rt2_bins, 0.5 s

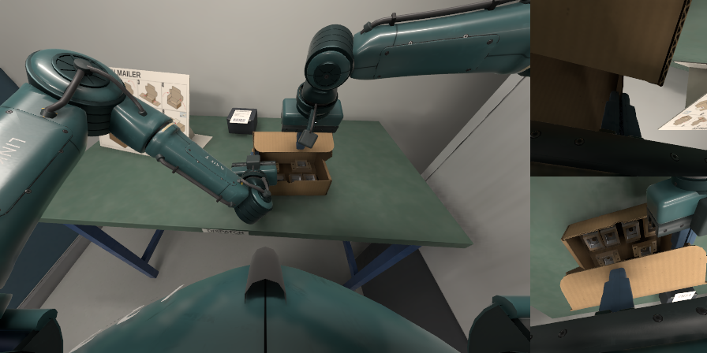R 476 -89 188, 36 1 -93, 1 100 1, 0. L 520 31 111, 98 4 -20, -4 100 -3, 2. Base. Head 0 46. Camera 109 0 446, 70 0 -72, 0 -100 0

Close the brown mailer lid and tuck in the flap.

0 137 128 119 131 117 128 255 128 128 128 128 128 128 255 128 128 128 128 128
